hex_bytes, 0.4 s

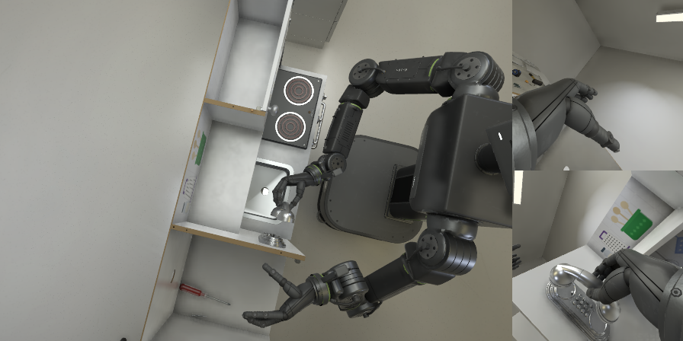R 86 989 15, -36 -18 -91, -89 -22 40, 18, tips 12 24 104, 18 55 105, 4 55 105, -11 52 102, -23 52 92. L 8 732 -162, -91 -4 40, 37 33 87, 81, tips 13 10 103, 18 -89 104, 3 -89 105, -11 -90 102, -24 -88 86. Camera 1211, 1 99 11, 100 -1 0

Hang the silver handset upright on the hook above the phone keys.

76E7F492080A7E9888F57800800800800800800800800800800800800800800800800800800800800800000800800800800800800800800800800800800800800800
